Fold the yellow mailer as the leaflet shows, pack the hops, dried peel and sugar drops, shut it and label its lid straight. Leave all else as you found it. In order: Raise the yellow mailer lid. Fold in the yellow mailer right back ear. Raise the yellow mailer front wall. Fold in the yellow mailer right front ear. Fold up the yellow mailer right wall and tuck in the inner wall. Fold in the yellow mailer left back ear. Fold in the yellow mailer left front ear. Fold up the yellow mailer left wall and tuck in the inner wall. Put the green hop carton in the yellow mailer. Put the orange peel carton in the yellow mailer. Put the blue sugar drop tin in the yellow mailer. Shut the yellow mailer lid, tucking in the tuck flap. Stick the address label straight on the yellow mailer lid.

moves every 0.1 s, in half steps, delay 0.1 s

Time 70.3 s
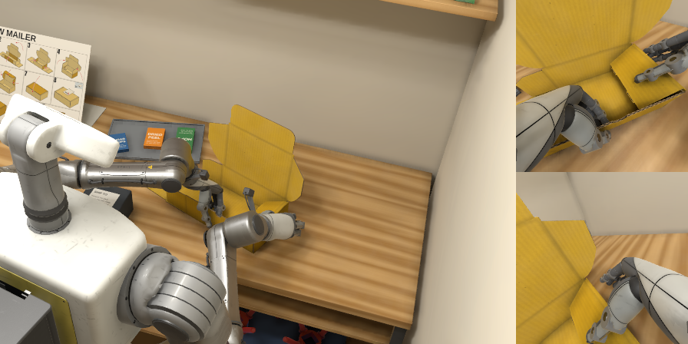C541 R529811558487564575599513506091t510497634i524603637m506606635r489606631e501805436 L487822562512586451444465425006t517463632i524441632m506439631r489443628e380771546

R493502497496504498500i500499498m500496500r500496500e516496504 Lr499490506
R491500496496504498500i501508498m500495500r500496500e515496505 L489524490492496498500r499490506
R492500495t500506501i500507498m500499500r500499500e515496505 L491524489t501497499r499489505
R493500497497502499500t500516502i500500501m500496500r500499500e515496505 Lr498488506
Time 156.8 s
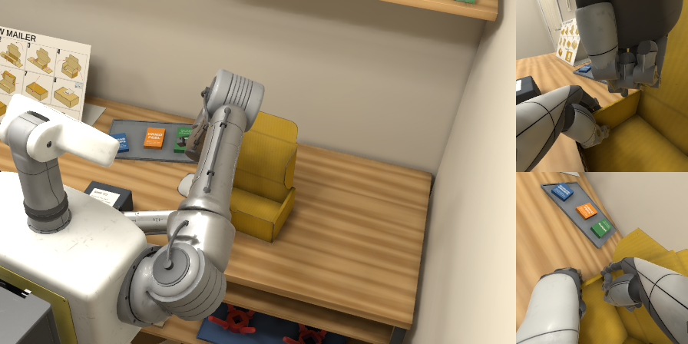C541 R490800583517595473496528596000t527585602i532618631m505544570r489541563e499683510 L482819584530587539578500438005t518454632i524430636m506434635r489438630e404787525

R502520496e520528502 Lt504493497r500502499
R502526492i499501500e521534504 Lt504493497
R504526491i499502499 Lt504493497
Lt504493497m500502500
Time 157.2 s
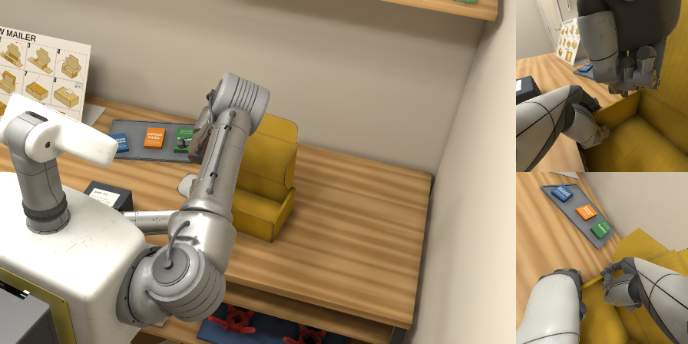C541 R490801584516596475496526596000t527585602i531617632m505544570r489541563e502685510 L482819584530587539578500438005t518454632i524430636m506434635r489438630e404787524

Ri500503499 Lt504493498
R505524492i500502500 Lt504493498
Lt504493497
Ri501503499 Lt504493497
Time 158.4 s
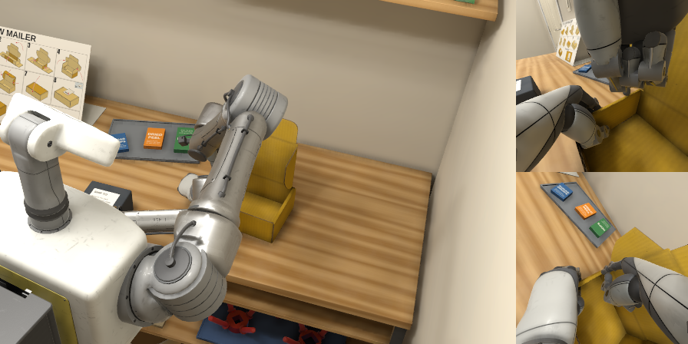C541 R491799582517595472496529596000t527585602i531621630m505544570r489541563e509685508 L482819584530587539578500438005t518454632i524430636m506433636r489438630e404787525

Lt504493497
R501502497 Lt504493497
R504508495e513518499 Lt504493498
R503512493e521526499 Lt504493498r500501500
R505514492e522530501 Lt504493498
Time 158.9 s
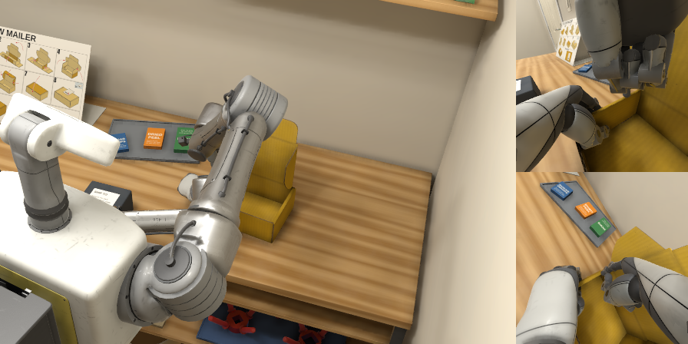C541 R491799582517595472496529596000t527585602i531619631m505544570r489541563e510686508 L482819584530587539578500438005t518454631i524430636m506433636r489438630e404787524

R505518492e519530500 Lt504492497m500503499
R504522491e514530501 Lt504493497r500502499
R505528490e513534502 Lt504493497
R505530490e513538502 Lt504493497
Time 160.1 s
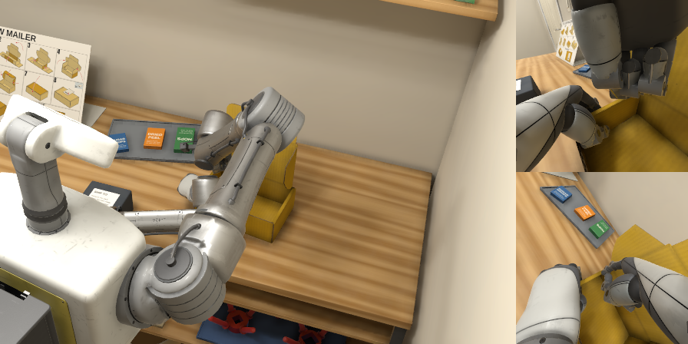C541 R492801581514596476497525597000t527585602i532621630m505544570r489541563e518691507 L482819584530587539578500438005t518454632i524430636m506434635r489438630e404787525

R531406474491522508500i499500500e528438473 Lt506483492i499509498m500505498r500502499
R544408464492522510500e538438465 Lt503493497i500504499m500502499r500501500
R548410464492522510500 Lt500501500i500501500m501500500r500500499
R550416463494522509500 Li500499500m500499500r500499500
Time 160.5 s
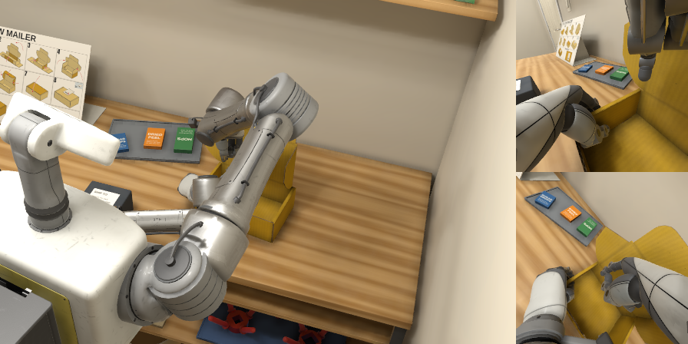C541 R497784577503595468510532594000t527585602i531618631m505544570r489541563e524678501 L482819584530587539578501438005t518453632i524430636m506434635r489438630e404787524

R552422462495522510500 L499500498t500499500i500501500m500501500r500501500
R560442452499520510500 Lt500499500i500500499m499500500r500500501
R570470439505516511500e564470436 Li500500499r500499500
R577492430509512511500e569476428 L501496502t500503500i500496500m500495500r500495500
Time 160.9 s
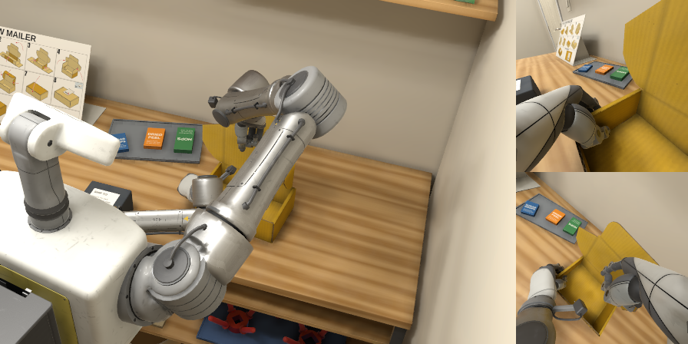C541 R508769569491594466522535591000t527585602i531618631m505544570r489541563e535668489 L482819584530587538578500438007t518455632i524429636m506433635r489438630e404787524

R573504423512512512500 L501488509t499506500i500499500m501498500r500496500
R554514416512512512500e586514415 L500468512496498498500t498510500i500496500m501496500r500495500
R533522405512512512500e589532408 L496444509489496497500t499507501i500499500m501500500r500498501
R515528397512510512500e582540408 L492436507486504497500t498509501i500497500m500496500r500494501
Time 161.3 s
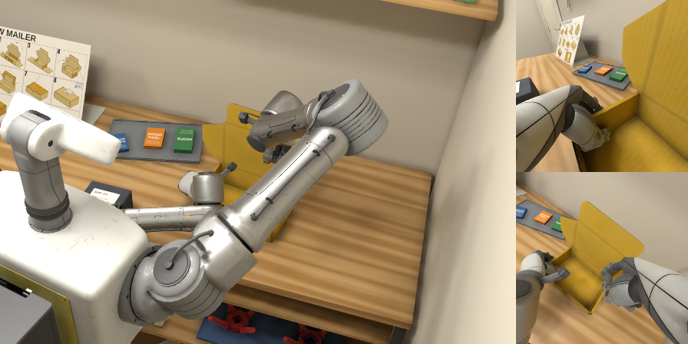C541 R522769554481595475527529592000t527585602i531619631m505544570r489541563e551664472 L482817586530587538579499438016t517461632i524427635m506430635r489433630e404786526

R502530396511510510500 L488442507485516495500t499506501m500498500r500496501
R493530396511510510500 L484452508485526495500t499509501i500495500m500494500r500493500
R493530399512510512500 L479456508486530497500t499504501i500499500m500499500r500498500
R496522428508508509500 L476464510491532501500t499506501i500496500m500496500r500495500e454486532
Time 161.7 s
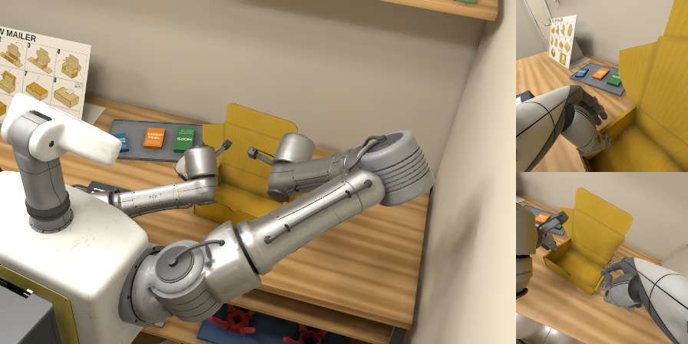C541 R524775533473595486533523592000t527585602i531619631m505544570r489541563e568674451 L481805587536590525572490432028t515470634i524423635m506426635r489428631e401783530

R498510466 L471476510496536505500t500502500i500499500m500499500r500498500
L464486515500538507500t499505500i500496500m500496500r500495500
L463490516500538507500t500501500i500501500m500499500r500499500
R496500500 L463488513500538507500t499504500i500497500m500497500r500496500
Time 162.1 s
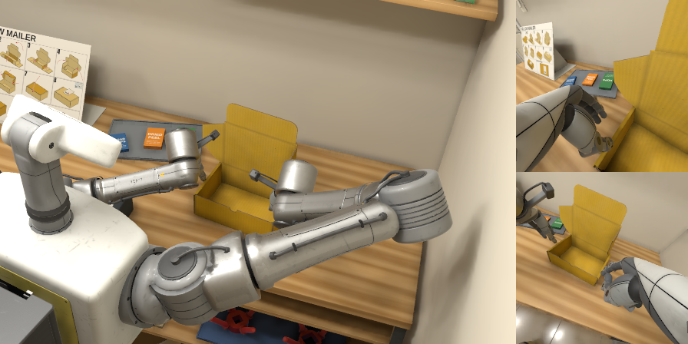C541 R524778524469595491535520591000t527585602i531619631m505544570r489541563e573680441 L475800589538592512553489416036t514475634i524420635m507423635r489423631e390781536

L465486512500538507500t500501500i500501500m500499500r500499500
L465486512501538506500t499504500i500496500m500496500r500496500e440474525
L468486513501538506500t500501500i500501500m500499500r500499500e442470524
L467488515500538507500t499504500i500497500m500496500r500496500e445470522
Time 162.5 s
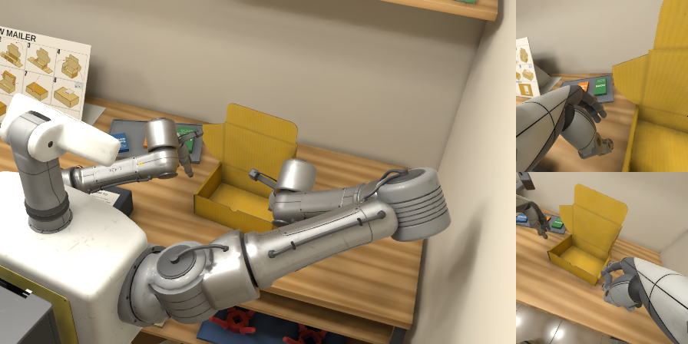C541 R524778524469594490535521591000t527585602i531619631m505544570r489541563e573680441 L468797591534594502528492404041t514478634i524419635m507420636r489420631e377777541

L468490517500538507500t500501500i500501500m500500499r500499500e451472520
L471492518501538509500t499504500i500497500m500497500r500496500e453470519
L473494517502538508500t500501500i500501500m499500500r499500500e457468517
R499498498 L474494518501538506500t499503500i500497500m500496500r500497500
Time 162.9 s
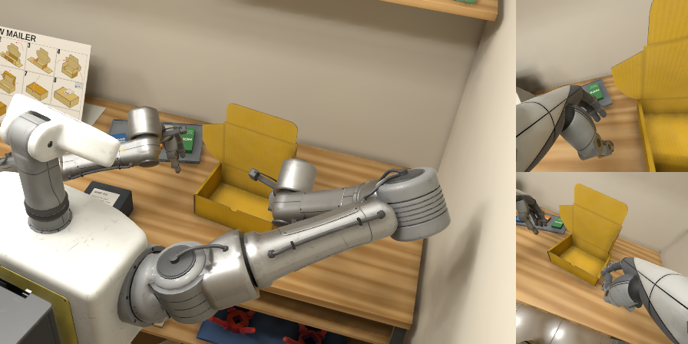C541 R523778524469594490535521591000t527585602i531619631m505544570r489541563e573680441 L462796595527596493500493400046t513480634i524418635m507418635r489417631e366771545

L476496522503536505500t500500499i501500500m500499500r500501500
L477498523505536504500t499503500i500496500m500496500r500497500
L480500524507538503500t500501500i500499500m501500500r500499500
L480502524507538503500t499504500i500496500m500497500r500496500
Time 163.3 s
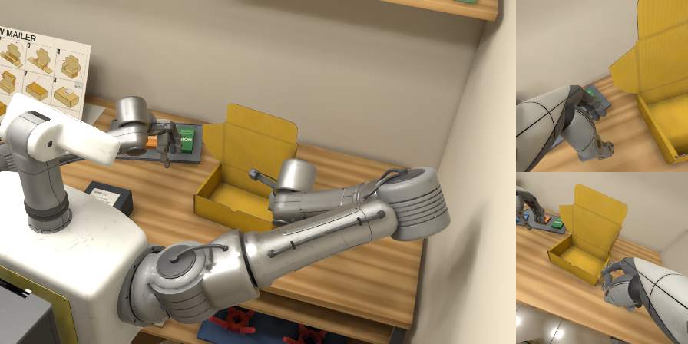C541 R523778524469595490535521591000t527585602i531619631m505544570r489541563e573680441 L457795599520597489473495404050t513482634i525416635m506415635r489416631e358764548

L481504526505538501500t500501500i500499500m500499500r500499500
L483506529505538501500t499504500i500496500m500496500r500496500
L485506530508536502500t500501500i500499500m500499500r500499500
L487508529508536502500t499503500i500497500m500497500r500496500
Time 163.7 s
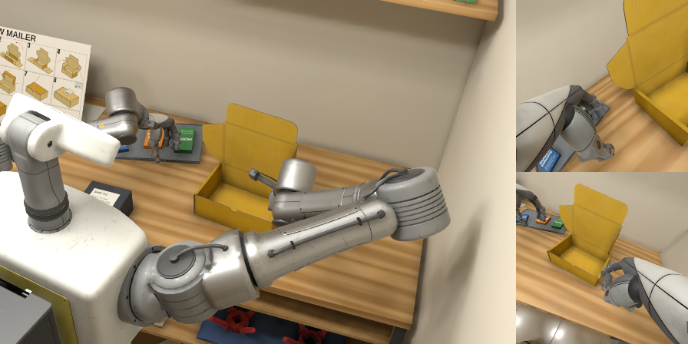C541 R523778524469595490535521591000t527585602i531619631m505544570r489541563e573680441 L453797605515598488447498415056t513485634i525413635m506413635r489413631e352758550

L485508530507538503500t500501500i500499500m500499500r500499500
L487508529507538503500t499504500i500496500m500496500r500496500
L485508530508538502500t500501500i500499500m500499500r500500501
L485508530508538502500t499503500i500497500m500497500r500497500
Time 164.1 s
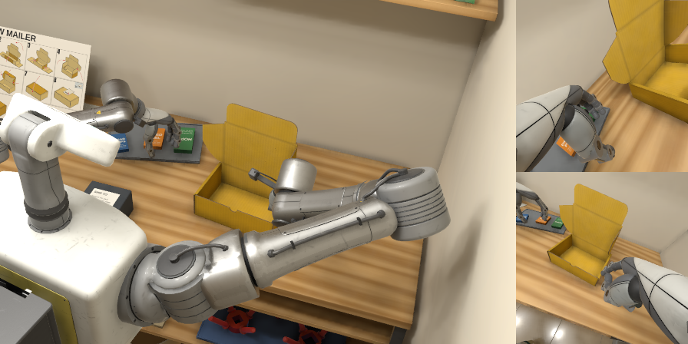C541 R523778524469595490535521591000t527585602i531619631m505544570r489541563e573680441 L450799611509599490426500433061t512488634i525410635m507410635r489410631e351752553

L487506529507538503500t500501500i500499500m500499500r500499500
L487508529507536503500t499504500i500496500m500496500r500495500
L487506529507536503500t500501500i500499500m500499500r500499500
L487508529507538503500t499504500i500496500m500496500r500496500
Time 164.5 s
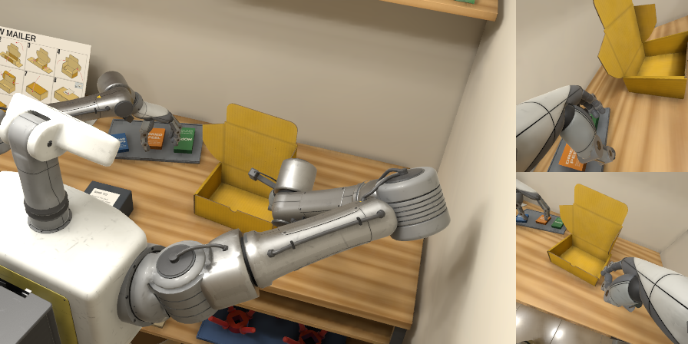C541 R523778524469595490535521591000t527585602i531619631m505544570r489541563e573680441 L447801618505600493410501456066t512490634i525407635m507408635r489407631e353747556

L487506529508538502500t500501500i500499500m500499500r500499500
L487506529509538504500t499504500i500496500m500496500r500496500
L487508529508538505500
L491506520505528504500
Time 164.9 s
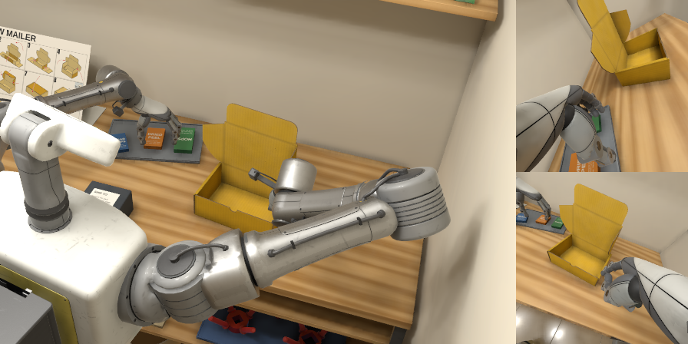C541 R523778524469595490535521591000t527585602i531619631m505544570r489541563e573680441 L444803625502600498402501483072t511493634i525405636m507405635r489404632e361744559

hold
hold
hold
hold
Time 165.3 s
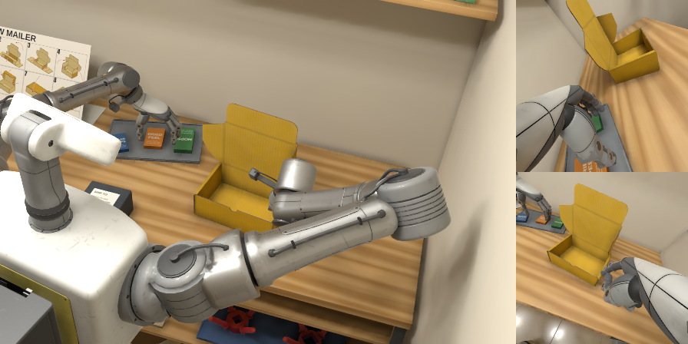C541 R523778524469595490535521591000t527585602i531619631m505544570r489541563e573680441 L443804628500600500400500495077t511496634i525402635m507402635r489402632e366743560

hold
L499498498
L498496497
hold
hold
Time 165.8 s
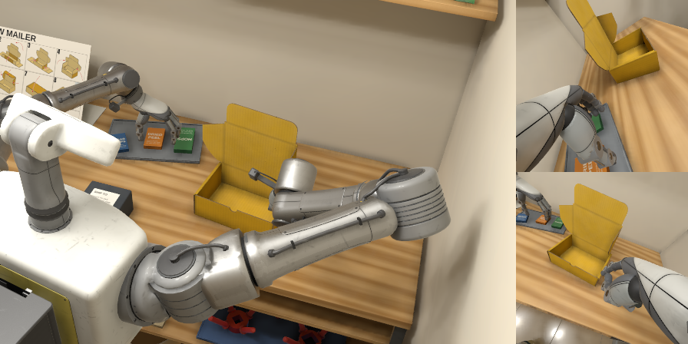C541 R523778524469595490535521591000t527585602i531619631m505544570r489541563e573680441 L443804628500600500400500495077t511496634i525402635m507402635r489402632e366743560

hold
hold
L498498497 B504501499
B514504495
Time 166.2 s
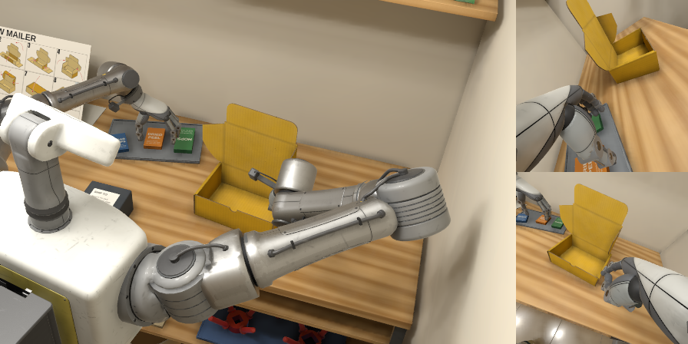C541 R523778524469595490535521591000t527585602i531619631m505544570r489541563e573680441 L443804628500600500400500495077t511496634i525402635m507402635r489402632e366743560

B527508491
B536511488
B540512486
B539512486
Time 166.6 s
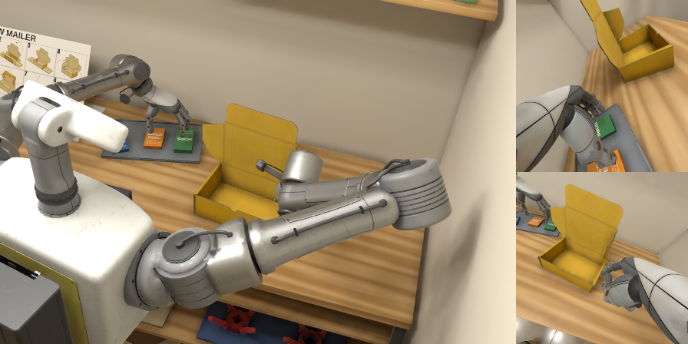C541 R529778533468594491537521590000t527585602i531619631m505544570r489541563e575680448 L451804639500600500400500498077t511496634i525402635m507402635r489402632e371743571

B534510489
B524507492
B511503496
hold
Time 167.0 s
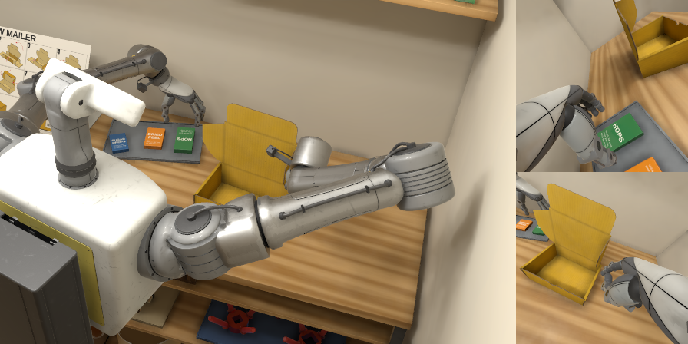C541 R534779544468594492540521589000t527585602i531619631m505544570r489541563e579680456 L460805652499600500400499501077t511496634i525402635m507402635r489402632e377743587

hold
L506516498
L516544506500502500500
L518556509500504500500
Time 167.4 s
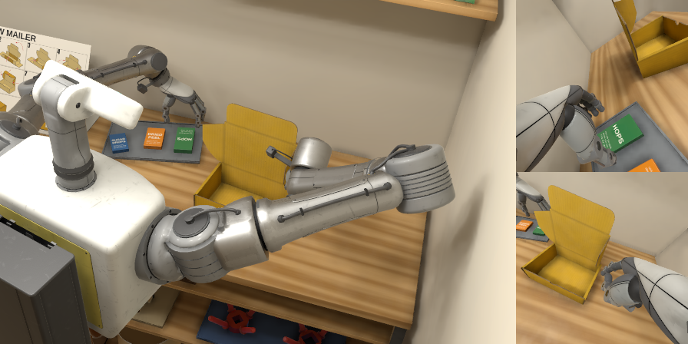C541 R534778542468595492540521589000t527585602i531619631m505544570r489541563e579680457 L460806651500600500400500501077t511496634i525402635m507402635r489402632e379744588

L516548506i500501500m500501500r500501500
L507536500t500499500
L501526497t500494500i500504500m500502500r500503500
L498524497502500499500t500499500i500502500m500502500
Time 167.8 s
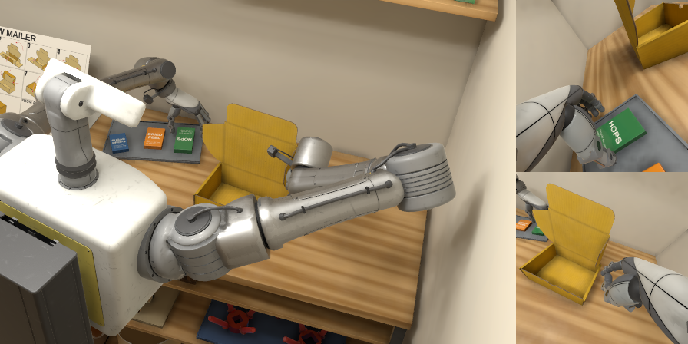C541 R534778543468595492540521589000t527585602i531619631m505544570r489541563e579680457 L463817653500600500400500502076t511495634i525403635m507403635r489402632e388748587

L499524498t500499500
L501516497t500493500i500505500m500504500
Lt500500499i500499500m500501500
Li500499500
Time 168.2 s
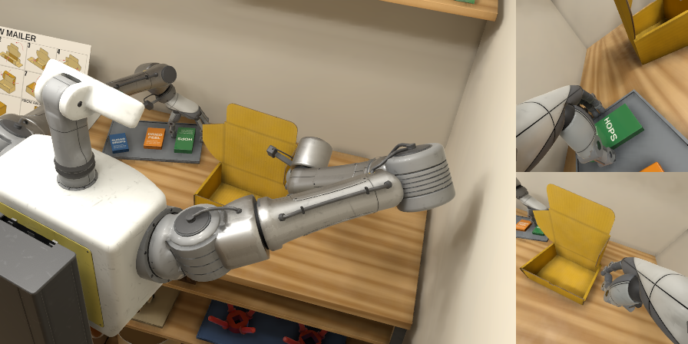C541 R534778543468595492540521589000t527585602i531619631m505544570r489541563e579680457 L463821653500600500400500503067t512491634i525407635m507406635r489404632e391750586

L495500496t500501500i500499500m500501501r500501500
Li500502500m500502500r500502500
hold
L498500497t500498500i500501500m500502500
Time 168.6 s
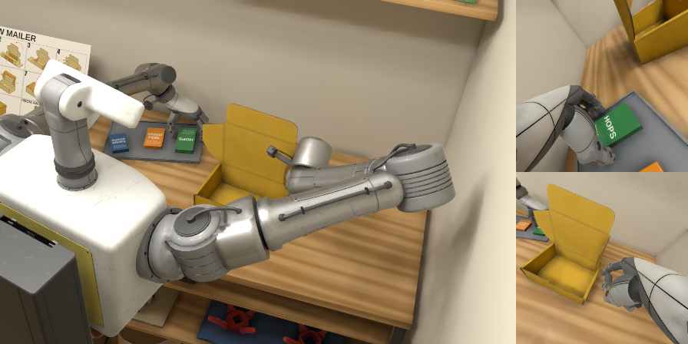C541 R534778543468595492540521589000t527585602i531619631m505544570r489541563e579680457 L463821653501600500400501503068t512491634i525407636m507406635r489406632e390750586

Lt500500499r500503500
Lt500495500i500503500m500501500
Lt500489500i500507500m500504500
Lt501488500i500508500r500503500
Lt501485498i499511499m500506499
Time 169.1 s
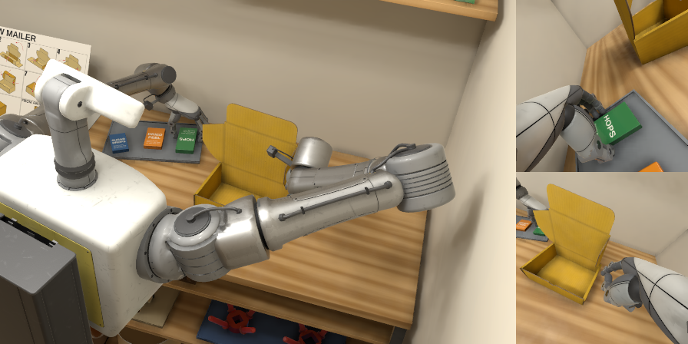C541 R534778543468595492540521589000t527585602i531619631m505544570r489541563e579680457 L463821653501600500400501503058t513484634i525410635m506410635r489409632e390750586

Lt499504500i500501500m500502500
Lt500502500m500501500r500501500
Lt500496500i500503500r500504500
Lt501489499i500506500m500502500r500506500
Lt501485498i500508499m500504499
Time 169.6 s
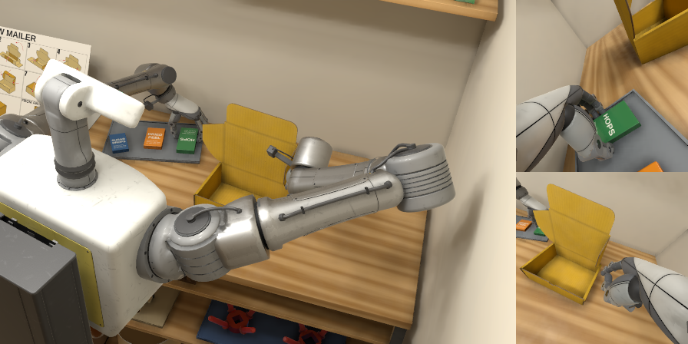C541 R534778543468595492540521589000t527585602i531619631m505544570r489541563e579680457 L463821653500600500400500503054t513483634i525413635m506412635r489412632e390750586

Lt501485497i499508499r500502499
Lt501484497i499509499r500503499
Lt501482497i499510499m500504500
Lt501483497r500503500
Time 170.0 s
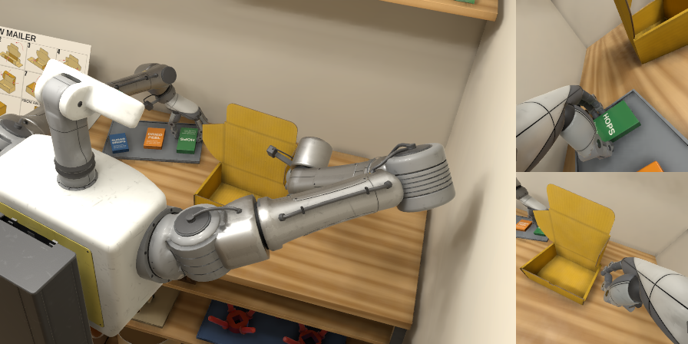C541 R534778543468595492540521589000t527585602i531619631m505544570r489541563e579680457 L463821653500600500400500503051t513481634i525414635m506413635r489413631e390750586

Lt501483497m500505500
Lt501483497
L498492497t501483497
L498468497t501483497m500504499
L498442497t500483497
L499428496t500483497
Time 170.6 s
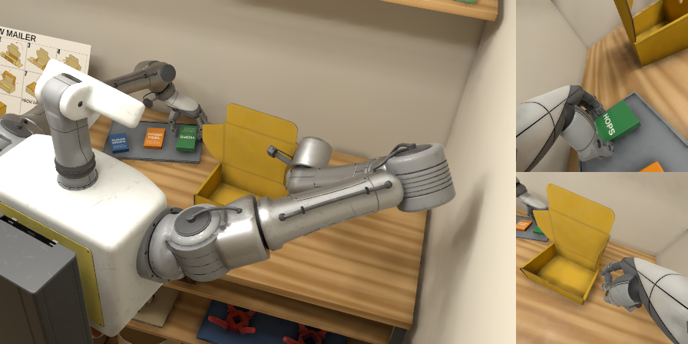C541 R534778543468594492540521589000t527585602i531619631m505544570r489541563e579680457 L463817653500600500400500502050t513481634i525414635m506413635r489413631e389749586

L498430497t500483497
L499454498t500483497e498476508
Lt500483497
Lt500483497
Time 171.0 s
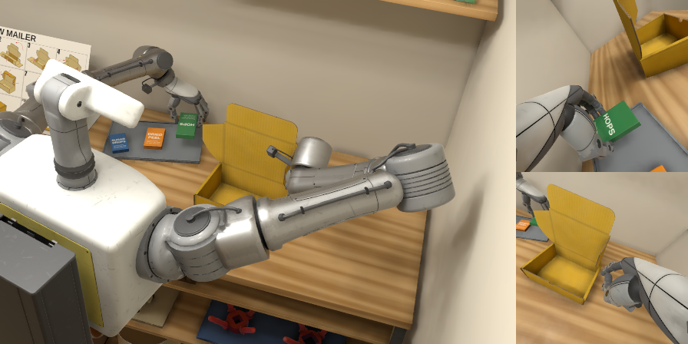C541 R534778543468595492540521589000t527585602i531619631m505544570r489541563e579680457 L463806653500600501400500503050t513481634i525414635m506413635r489413631e384744588

Lt500483497
L496494491500502500500t500483497
L482484456500506500500t500483497
L466474419500510500500t500483497
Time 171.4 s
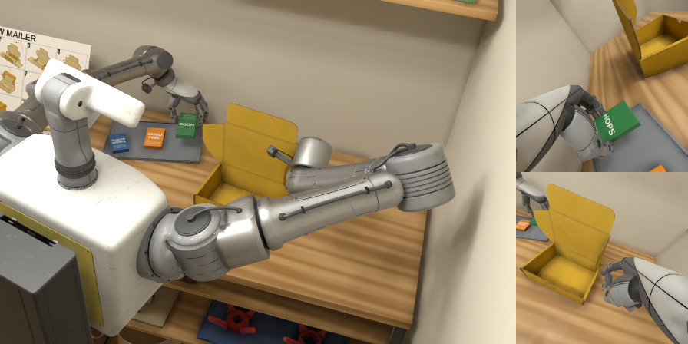C541 R534778543468594492540521589000t527585602i531619631m505544570r489541563e579680457 L463805651500600500400500504050t513481634i525414635m506413635r489413631e383744588

L455468400500512500500t500483497
L456468397499512498500t500483497e405492483
L461470398497512499500t500483497
L467472399497514499500t500483497
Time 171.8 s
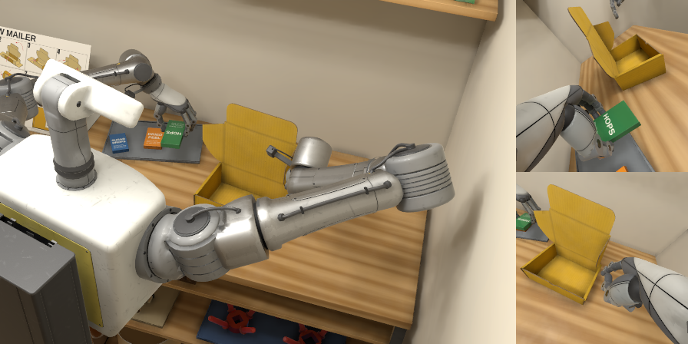C541 R534778543468595492540521589000t527585602i531619631m505544570r489541563e579680457 L454799631500600502401500512050t513481634i525414635m506413635r489413631e362744585

L486476395497514499500t500483497
L505482392497514499500t500483497
L527488391498514501500t499483497
L545492396498512501500t499483497
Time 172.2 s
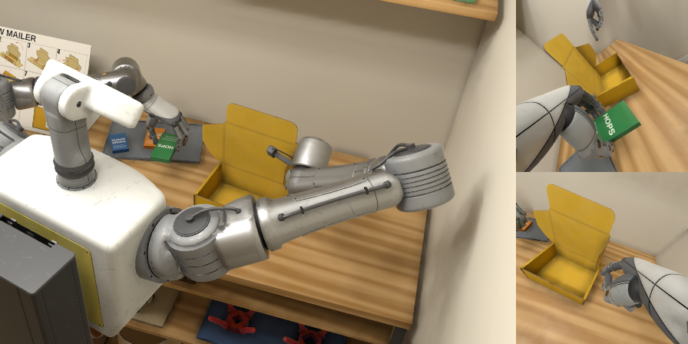C541 R534778543468594492540521589000t527585602i531619631m505544570r489541563e579680457 L452795610500600501402500521050t513481634i525414635m506413635r489413631e349742581

L562496406497510499500t499483497
L575496422497508499500t499483497
L589498439t499483497i500510499
L599500453500504500500t499483497
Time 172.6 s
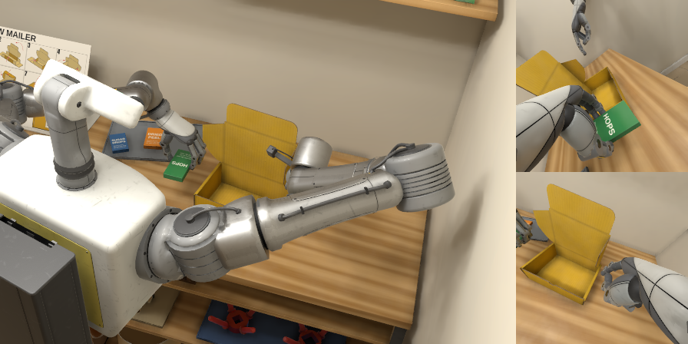C541 R534778543468595492540521589000t527585602i531619631m505544570r489541563e579680457 L466794592500600500404500528050t513481634i525414635m506413635r489413631e355746582

L605500462t499483497
L605500466t499483497
L604502467t499483497
L600510470t499483497
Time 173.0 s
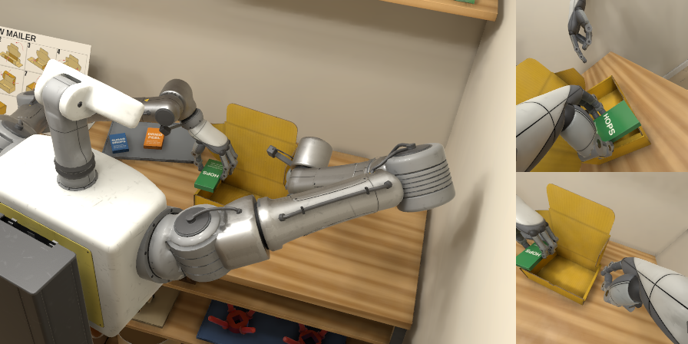C541 R534778543468595492540521589000t527585602i531619631m505544570r489541563e579680457 L489795584499600500404499529050t513481634i525414635m507413635r489413631e376751584

L582540478t499483497
L559570486t499483497
L529596497t499483497
L508600504t499483497
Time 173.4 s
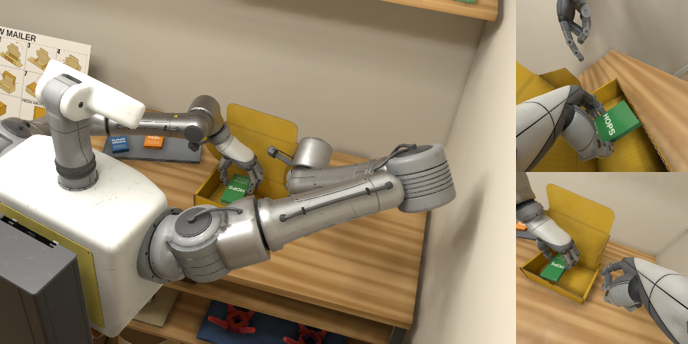C541 R534778543468595492540521589000t527585602i531619631m505544570r489541563e579680457 L505806580499600500404499529050t513481634i525414635m507413635r489413631e394757582

L498574504t499483497
L494542502t499483497
L496524501t499483497
L497520499t499484497i499509499
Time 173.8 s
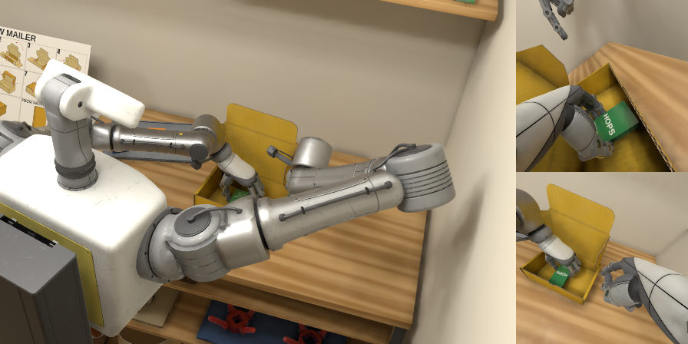C541 R534778543468595492540521589000t527585602i531619631m505544570r489541563e579680457 L505820581500600500404500529050t513481634i525415635m507413635r489413631e396764578

L497512499t499485497
L496504501t499489498i499506499m500503499r500502500
Lt500496500i500502500m500501500r500501500
L497498499t500501500i500499500m500499500r500499500
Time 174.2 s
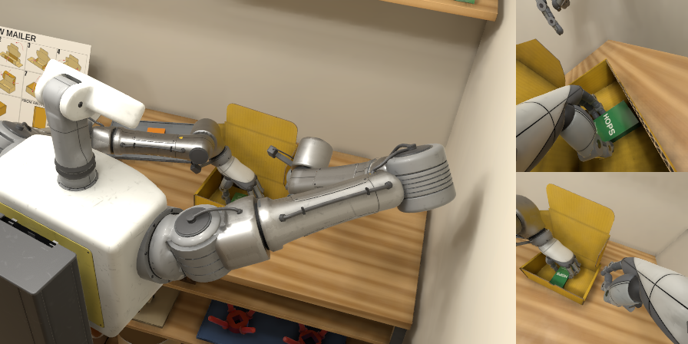C541 R534778543468594492540521589000t527585602i531619631m505544570r489541563e579680457 L505822581500600500404500529051t513481634i525414635m507413635r489413631e396765577

hold
Li500499500m500499500r500498500
Lt500501500i500499500m500498500
Li500498500m500498500r500498500
Lt499505500i500496500m500496500r500496500
Lt499505500r500497500
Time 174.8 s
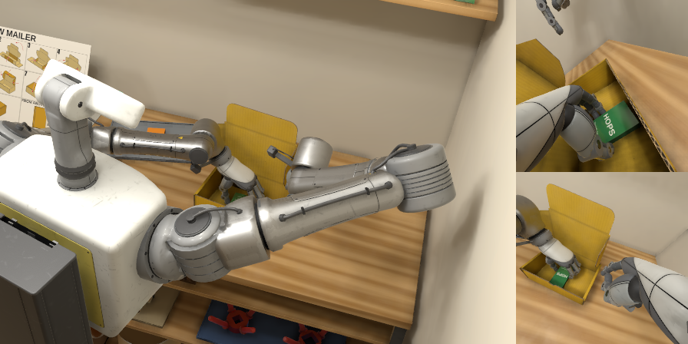C541 R534778543468594492540521589000t527585602i531619631m505544570r489541563e579680457 L505822581500600500404500529056t513484634i525412635m507411635r489411631e396765577

Li500498500m500499500r500499500
hold
Lt499503500i500498500m500499500r500498500
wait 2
L497494499m500499500
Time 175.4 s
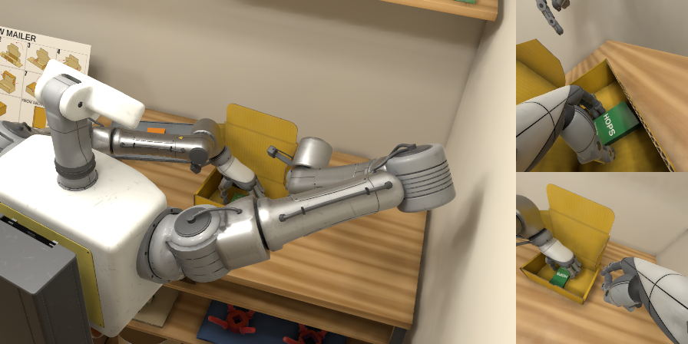C541 R534778543468594492540521589000t527585602i531619631m505544570r489541563e579680457 L505822581500600500404500529066t512490634i525408635m507408635r489407631e396765577

L497472499t499503500i500497500m500497500r500497500
L499446498
L498422497
L494412492
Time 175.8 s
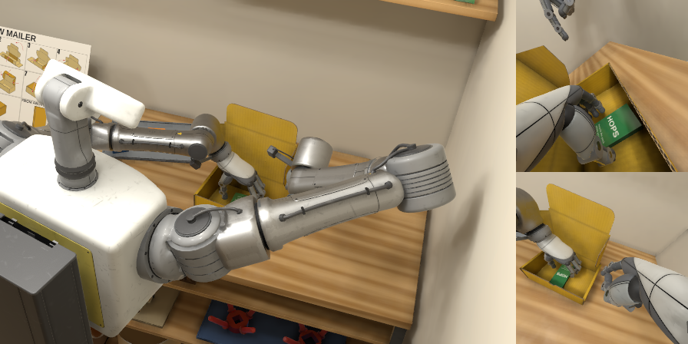C541 R534778543468594492540521589000t527585602i531619631m505544570r489541563e579680457 L505816581500600501404500529071t511493634i525405635m507405635r489404631e395763578

L494406492e501454526
L496412491e503454525
L497442495
hold
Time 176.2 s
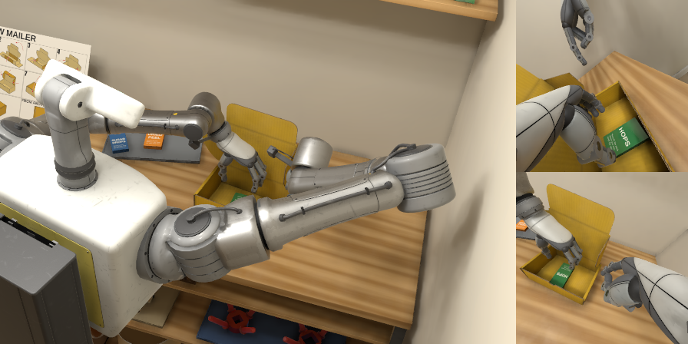C541 R534778543468594492540521589000t527585602i531619631m505544570r489541563e579680457 L505798579500600501404500529072t511493634i525404635m507405635r489404631e394755583

hold
hold
hold
hold
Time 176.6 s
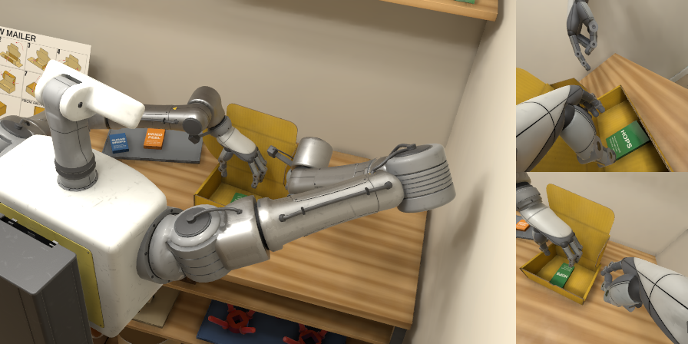C541 R534778543468594492540521589000t527585602i531619631m505544570r489541563e579680457 L505795579500600501404500529072t511493634i525404635m507405635r489404631e394753584

L497498499
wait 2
L455496512500496500500t500501500m500499500
L412492524500494500500
L392492531500492500500
L392492531500492500500i500499500r500499500
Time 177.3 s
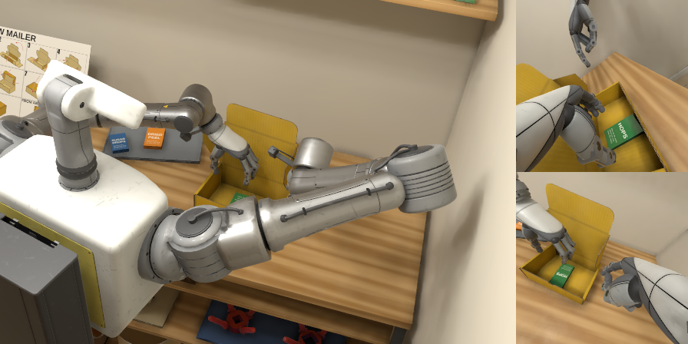C541 R535778543468594492540521589000t527585602i531619631m505544570r489541563e579680457 L497795582500600501404500527073t511494634i525404635m507404635r489404631e385753584

L395494531500494500500
L398494532498494501500
L398496536498494501500
L401496544498494501500t500501500m500499500
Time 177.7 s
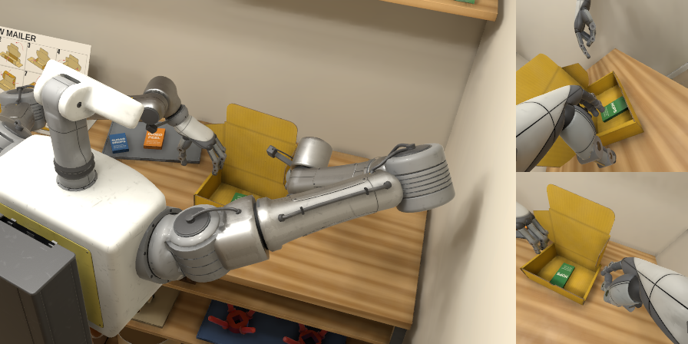C541 R534778543468594492540521589000t527585602i531619631m505544570r489541563e579680457 L475794589501600501402500522074t511494634i525404635m507404635r489403631e364750583

L407500555498492501500
L416504565500492500500
L426506576501492502500
L438508582501494502500i500499500r500499500
